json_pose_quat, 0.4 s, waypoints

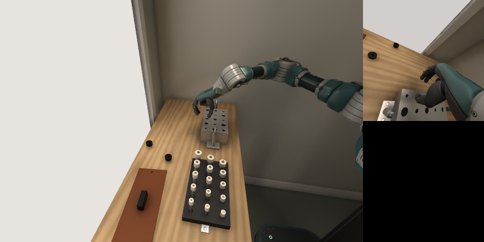R 590 -279 998, 0 -1 -100, 92 -40 0, 40, tips 15 19 125, 23 75 125, 6 74 125, -10 40 66, -21 39 60. Base. Camera 583 391 1439, 13 -80 -59, -99 -15 -1
{"arm": {"position": [0.590, -0.279, 0.998], "rotation": [0.002, 0.835, 0.550, -0.003], "gripper": 0.040, "thumb": [0.015, 0.019, 0.125], "index": [0.023, 0.075, 0.125], "middle": [0.006, 0.074, 0.125], "ring": [-0.010, 0.040, 0.066], "little": [-0.021, 0.039, 0.060]}, "base": [0.000, 0.000, 0.000]}

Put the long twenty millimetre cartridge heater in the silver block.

{"arm": {"position": [0.596, -0.115, 0.984], "rotation": [0.001, 0.850, 0.527, -0.004], "gripper": 0.041, "thumb": [0.015, 0.019, 0.124], "index": [0.023, 0.074, 0.126], "little": [-0.021, 0.039, 0.059]}}
